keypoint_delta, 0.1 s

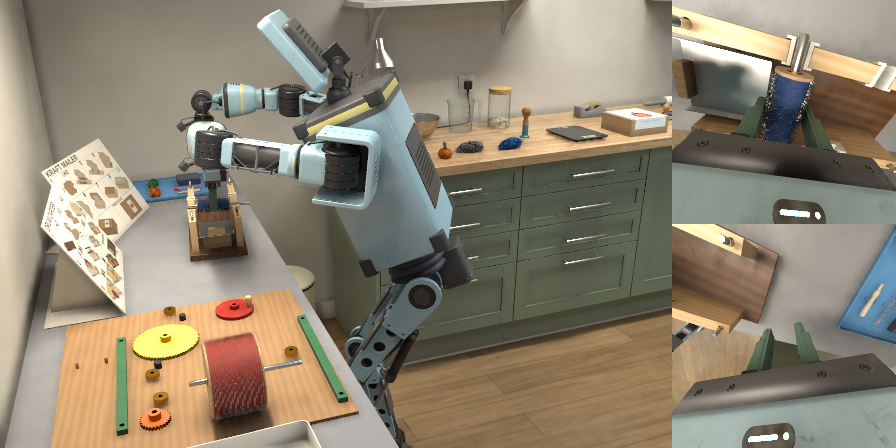R -472 616 2267, 0 100 0, -73 0 68, 29. L -407 675 1961, -4 100 -1, -22 0 97, 49. Base. Camera 1620, -1 36 93, 100 4 0

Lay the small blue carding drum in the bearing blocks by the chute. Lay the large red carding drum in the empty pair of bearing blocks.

R500500500 L500502500504500491500500510 B500500500
